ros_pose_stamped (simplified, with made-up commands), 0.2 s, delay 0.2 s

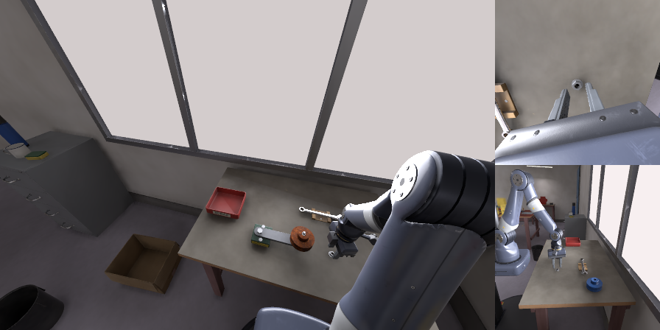R 404 -72 34, -1 0 -100, -97 -24 1, 33. Base. Camera 24 176 706, 75 21 -62, 27 -96 0
pose: {position: {x: 0.4041, y: -0.0723, z: 0.0343}, orientation: {x: 0.788, y: -0.616, z: -0.002, w: 0.002}}
gripper: {position: 0.0334}
base: {forward: 0.0000, left: 0.0000, turn_left: 0.000}

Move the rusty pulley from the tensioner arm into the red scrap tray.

pose: {position: {x: 0.4032, y: -0.0133, z: 0.1002}, orientation: {x: 0.788, y: -0.616, z: -0.001, w: 0.002}}
gripper: {position: 0.0504}
base: {forward: 0.0001, left: -0.0001, turn_left: 0.000}
